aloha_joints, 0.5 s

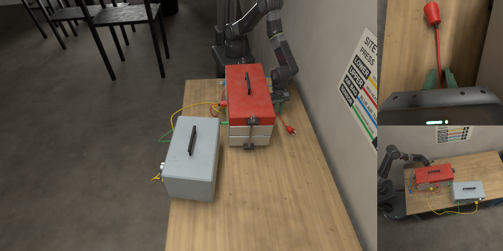R joints -10 57 71 -5 37 13, 714 38 868, 27 0 -96, 0 -100 0, 24. Torso joints 482. Base. Camera 1535 -532 1800, -68 5 -73, 18 98 -10
[-0.174, 0.988, 1.242, -0.082, 0.637, 0.232, 0.22, 0.482, 0.000, 0.000, 0.000]

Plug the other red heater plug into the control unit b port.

[-0.173, 0.966, 1.233, -0.078, 0.671, 0.226, 0.36, 0.482, 0.000, 0.000, 0.000]
